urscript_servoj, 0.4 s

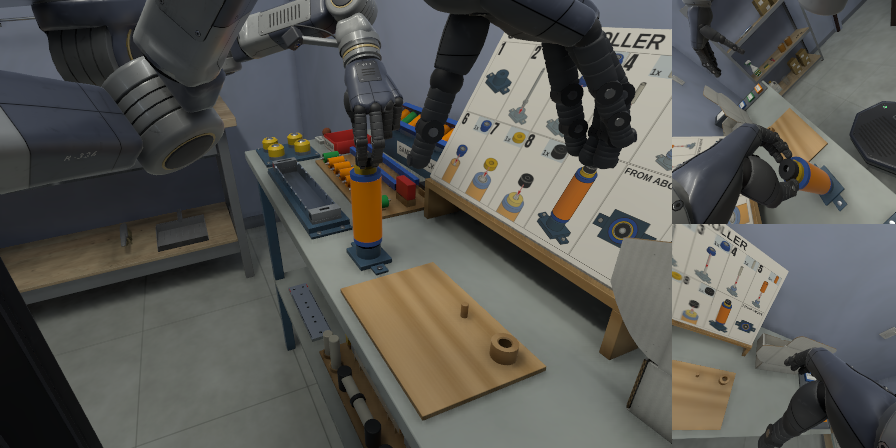R joints -65 82 50 100 -70 -98 -24, 490 -56 308, 0 0 -100, 100 0 0, 96, tips 15 -12 123, 21 106 124, 4 106 125, -13 107 122, -28 104 102. L joints 78 84 -79 99 117 -82 -58, 402 275 194, 0 0 -100, -19 98 0, 31, tips 16 -24 125, 24 -69 126, 5 -71 126, -9 -41 58, -22 -41 53. Torso joints 602. Base. Camera 379 -351 412, -4 88 -48, 100 1 -7
servoj([-1.1315, 1.4375, 0.8737, 1.7488, -1.2188, -1.7023, -0.4203]) # right
rq_move(0) # right
set_thumb([0.015, -0.012, 0.123]) # right
set_index([0.021, 0.106, 0.124]) # right
set_middle([0.004, 0.106, 0.125]) # right
set_ring([-0.013, 0.107, 0.122]) # right
set_little([-0.028, 0.104, 0.102]) # right
servoj([1.3558, 1.4712, -1.3743, 1.7220, 2.0480, -1.4329, -1.0158]) # left
rq_move(173) # left
set_thumb([0.016, -0.024, 0.125]) # left
set_index([0.024, -0.069, 0.126]) # left
set_middle([0.005, -0.071, 0.126]) # left
set_ring([-0.009, -0.041, 0.058]) # left
set_little([-0.022, -0.041, 0.053]) # left
set_torso([0.602])
set_base([0.000, 0.000, 0.0000])

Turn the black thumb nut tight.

servoj([-1.1279, 1.4397, 0.8743, 1.7454, -1.2183, -1.7020, -0.4208]) # right
servoj([1.5643, 1.5954, -1.4555, 2.0583, 1.7305, -1.0135, -0.1339]) # left
rq_move(172) # left
set_index([0.023, -0.070, 0.126]) # left
set_middle([0.006, -0.069, 0.126]) # left
set_ring([-0.009, -0.041, 0.062]) # left
set_little([-0.021, -0.039, 0.056]) # left
